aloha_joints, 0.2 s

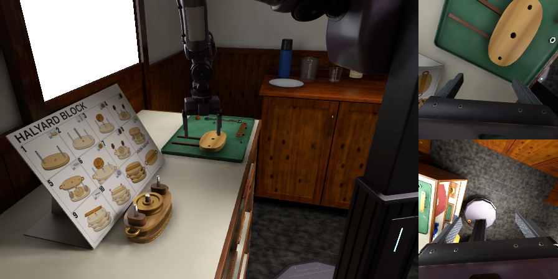R joints 137 34 -123 108 -76 35 157, 457 -165 1242, 0 0 -100, 0 -100 0, 110. L joints 44 107 -85 119 -48 -7 98, 238 468 957, 1 0 -100, -3 -100 0, 100. Torso joints 880. Base. Camera -689 613 1371, 89 -16 -42, -18 -98 0
[0.763, 1.865, -1.488, 2.080, -0.841, -0.125, 1.717, 0.91, 2.392, 0.601, -2.143, 1.882, -1.319, 0.604, 2.736, 1.00, 0.880, 0.000, 0.000, 0.000]

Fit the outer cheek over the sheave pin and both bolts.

[0.769, 1.737, -1.414, 2.041, -0.933, -0.160, 1.644, 0.91, 2.391, 0.601, -2.143, 1.882, -1.319, 0.604, 2.736, 1.00, 0.880, 0.000, 0.000, 0.000]
